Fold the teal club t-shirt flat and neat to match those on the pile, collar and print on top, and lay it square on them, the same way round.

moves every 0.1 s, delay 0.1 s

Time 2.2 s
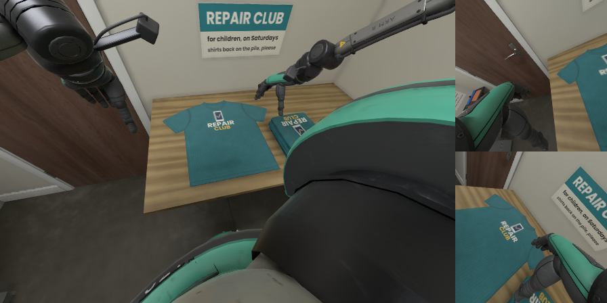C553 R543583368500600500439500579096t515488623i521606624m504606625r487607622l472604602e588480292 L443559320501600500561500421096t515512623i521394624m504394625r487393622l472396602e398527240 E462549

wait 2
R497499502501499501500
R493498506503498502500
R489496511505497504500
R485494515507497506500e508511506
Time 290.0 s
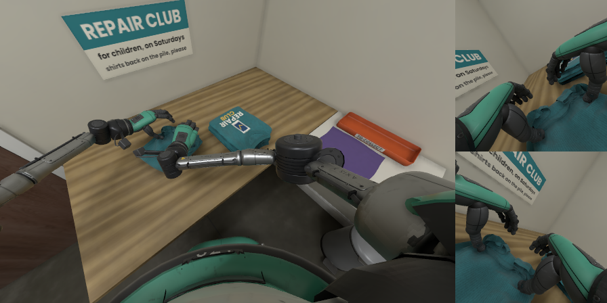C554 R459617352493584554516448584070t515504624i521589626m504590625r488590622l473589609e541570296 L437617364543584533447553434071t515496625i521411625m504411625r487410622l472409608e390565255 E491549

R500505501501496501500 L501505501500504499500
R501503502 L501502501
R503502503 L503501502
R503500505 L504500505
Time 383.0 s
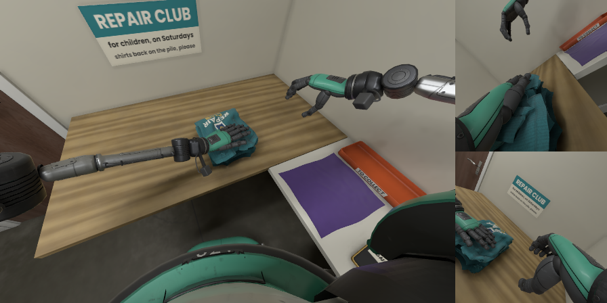C554 R559576352471593525439462570063t515508624i521586625m504586625r488586622l472588609e626521252 L506623341539588527427547451029t555396574i526356597m504346602r482355598l460376585e404559274 E491549

L500481499l500499498
L497479497499498500500l500500499
L492478493499496501500l500500501
L486476489499494501500
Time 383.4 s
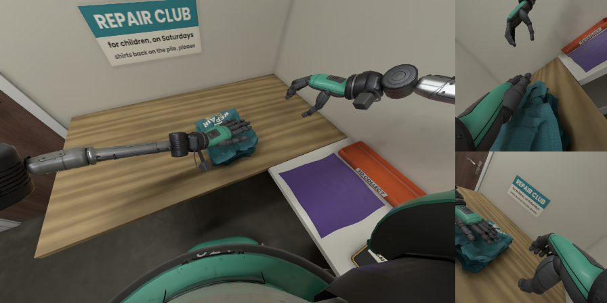C554 R559576352471593525439462570063t515508624i521586625m504586625r488586622l472588609e626521252 L506616341539588527427547450030t555396574i526356597m504346602r482355598l460376584e402553275 E491549

L481474485500494501500
L477476483499494500500
L475479482499493500500
L475483482499491500500
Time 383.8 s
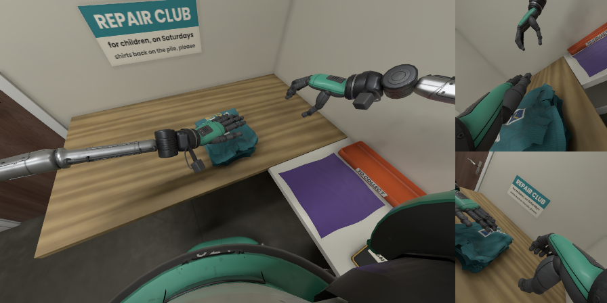C554 R559576352471593525439462570063t515508624i521586625m504586625r488586622l472588609e626521252 L499606336535589529431546444030t555396574i526356596m504346602r482355598l460377585e393550268 E491549

L475486483499490500500
L475488484498489500500e482496475
L475488485498489500500
L475489484498489500500
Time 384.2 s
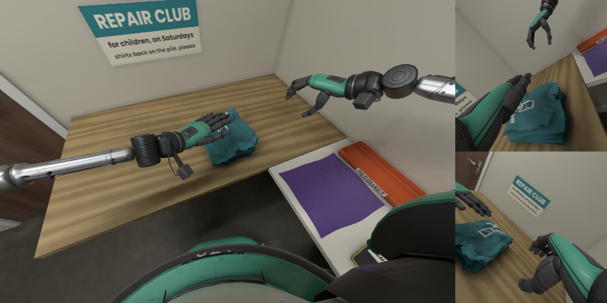C554 R559576352471593525439462570063t515508624i521586625m504586625r488586622l472588609e626521252 L488600329531589532440545434030t555396574i526356597m504346602r482355598l460377585e385549258 E491549

L474491485498489500500
L474493485499490500500
L475494486499490500500
L476495487499491500500
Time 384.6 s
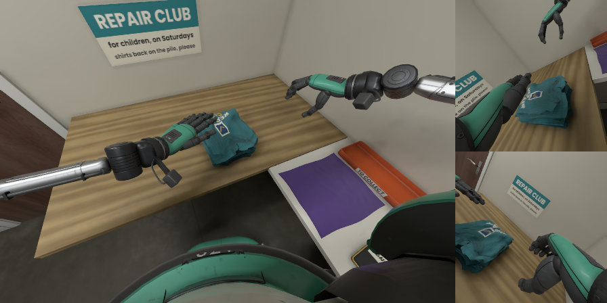C554 R559576352471593525439462570063t515508624i521586625m504586625r488586622l472588609e626521252 L478596323527590535451544425030t555396574i526356596m504346602r482355598l460377585e379547247 E491549

L477495488498492499500
L479497489498493499500
L481498490499493500500
L483499492499494500500
